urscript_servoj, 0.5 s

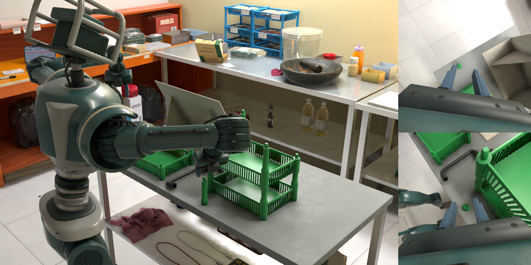R joints 104 46 -125 118 -81 30 -20, 405 -78 979, 10 56 -82, 99 -15 1, 37. L joints 80 100 -73 112 -105 89 75, 351 552 1090, 18 30 -93, 88 -47 2, 37. Torso joints 465. Base. Camera -287 -1273 1726, 45 80 -40, 87 -50 -1
servoj([1.8159, 0.8006, -2.1783, 2.0611, -1.4159, 0.5273, -0.3516]) # right
rq_move(169) # right
servoj([1.3908, 1.7404, -1.2668, 1.9631, -1.8400, 1.5601, 1.3038]) # left
rq_move(170) # left
set_torso([0.465])
set_base([0.000, 0.000, 0.0000])

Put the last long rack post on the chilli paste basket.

servoj([1.8206, 0.8031, -2.1764, 2.0636, -1.4112, 0.5315, -0.3527]) # right
servoj([1.3168, 1.6678, -1.4540, 1.7023, -1.5983, 1.4012, 1.1721]) # left
set_torso([0.463])
set_base([0.000, 0.000, 0.0001])
